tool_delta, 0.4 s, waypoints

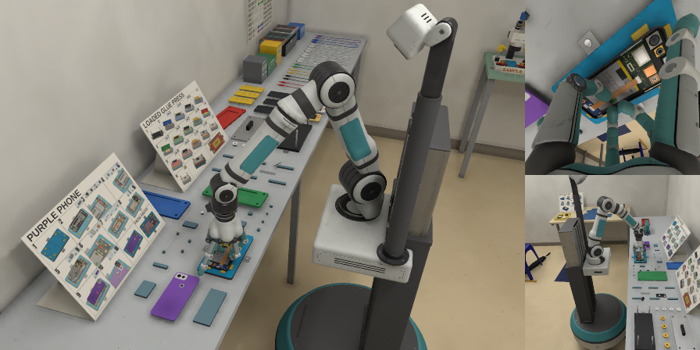R -102 1006 1026, 0 100 0, 94 0 -33, 17, tips 0 -17 133, 108 -35 134, 10 13 133, -9 13 133, -112 -36 131. Base. Camera 1033, 0 57 82, 100 -1 0

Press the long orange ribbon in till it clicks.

R500514498496500500505t500498500i503500498m502502500r498502500l498499498 B500500500
